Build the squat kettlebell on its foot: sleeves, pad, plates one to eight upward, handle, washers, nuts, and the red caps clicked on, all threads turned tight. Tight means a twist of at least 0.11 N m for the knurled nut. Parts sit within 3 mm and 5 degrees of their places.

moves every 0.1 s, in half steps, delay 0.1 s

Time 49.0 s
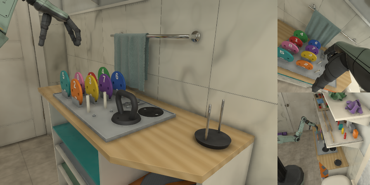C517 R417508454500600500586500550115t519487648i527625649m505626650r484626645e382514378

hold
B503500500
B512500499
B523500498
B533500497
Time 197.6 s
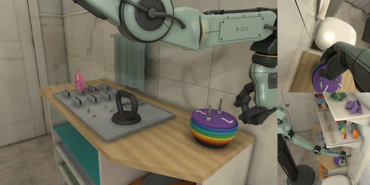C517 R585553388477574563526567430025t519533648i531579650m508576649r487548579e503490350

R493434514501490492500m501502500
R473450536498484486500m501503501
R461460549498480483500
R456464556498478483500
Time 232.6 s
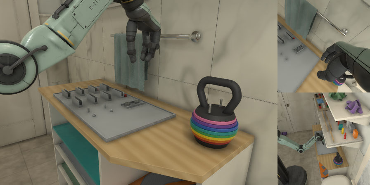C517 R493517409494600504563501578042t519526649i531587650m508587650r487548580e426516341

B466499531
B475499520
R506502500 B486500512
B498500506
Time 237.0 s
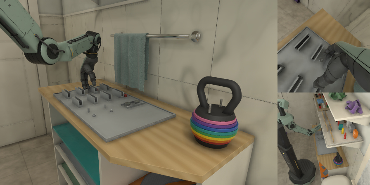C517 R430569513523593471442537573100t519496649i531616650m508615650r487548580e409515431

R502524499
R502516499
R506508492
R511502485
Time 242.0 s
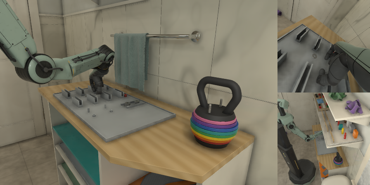C517 R441579504500600501450499587023t522527629i522586631m508553590r487548580e413527408

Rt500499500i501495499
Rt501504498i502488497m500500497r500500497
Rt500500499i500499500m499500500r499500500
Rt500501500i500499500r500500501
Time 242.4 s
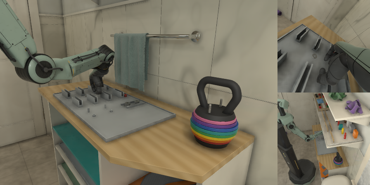C517 R441579504500600501450499587015t522531628i524576629m508553588r487548578e413527408

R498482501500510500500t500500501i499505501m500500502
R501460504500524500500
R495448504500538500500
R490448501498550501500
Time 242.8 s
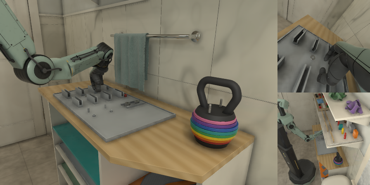C517 R441573505500600501461499592016t522531629i523581630m508553590r487548580e410529406

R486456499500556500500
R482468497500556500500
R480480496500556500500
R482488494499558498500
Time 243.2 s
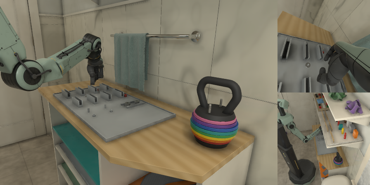C517 R437564505500600501503499600016t522531629i523581630m508553590r487548580e403533400

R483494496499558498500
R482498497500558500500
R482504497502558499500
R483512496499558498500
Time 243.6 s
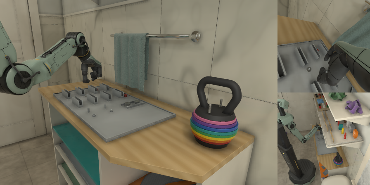C517 R434563504500600501541499591016t522531629i523581630m508553590r487548580e398534398

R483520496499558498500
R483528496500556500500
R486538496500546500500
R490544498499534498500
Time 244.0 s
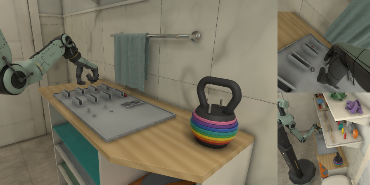C517 R430568502501600501579499561016t522531629i523581630m508553590r487548580e392535399

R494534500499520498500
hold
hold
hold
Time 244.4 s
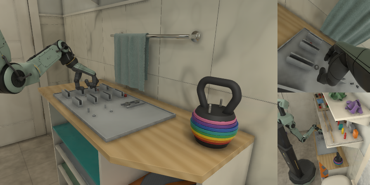C517 R429574502502600501587498550016t522531629i523581630m508553590r487548580e391534400

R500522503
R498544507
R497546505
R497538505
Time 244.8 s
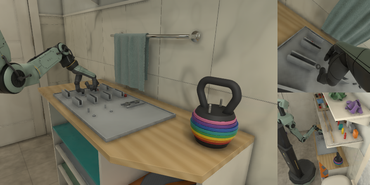C517 R429578503501600500586499550016t522531629i523581630m508553590r487548580e391534400

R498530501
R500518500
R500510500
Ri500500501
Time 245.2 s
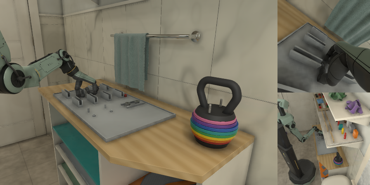C517 R429585504501600500586499550016t522531628i523581630m508553590r487548580e391534399

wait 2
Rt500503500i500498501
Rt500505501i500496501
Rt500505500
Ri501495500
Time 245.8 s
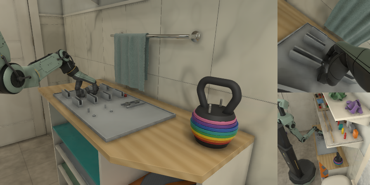C517 R429585504502600501586498550014t522533629i523580630m508553590r487548580e391534399

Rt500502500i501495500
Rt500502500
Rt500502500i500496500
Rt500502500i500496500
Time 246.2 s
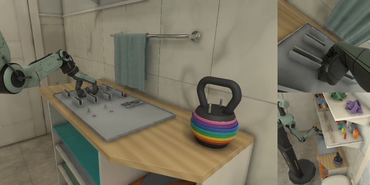C517 R429585504502600501586498550008t522537628i524575630m508553590r487548580e391534399

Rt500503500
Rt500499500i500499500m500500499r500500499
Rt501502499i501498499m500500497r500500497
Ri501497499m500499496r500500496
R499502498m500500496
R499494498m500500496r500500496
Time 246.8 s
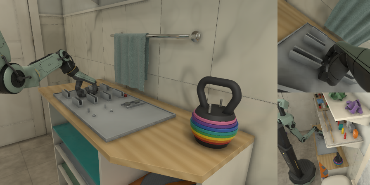C517 R429585504501600501586498550007t522537628i524574630m508552587r487549577e391534399

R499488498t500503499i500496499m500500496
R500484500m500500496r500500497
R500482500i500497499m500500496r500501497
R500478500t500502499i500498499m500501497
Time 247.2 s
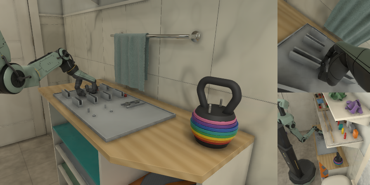C517 R428583504501600501586498550007t522537629i524574630m508552582r487549574e391534399

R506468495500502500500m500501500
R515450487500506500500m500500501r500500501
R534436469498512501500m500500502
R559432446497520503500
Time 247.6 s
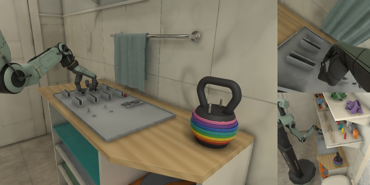C517 R430575502502600501587498549007t522537628i524574630m508553580r487549571e392534400

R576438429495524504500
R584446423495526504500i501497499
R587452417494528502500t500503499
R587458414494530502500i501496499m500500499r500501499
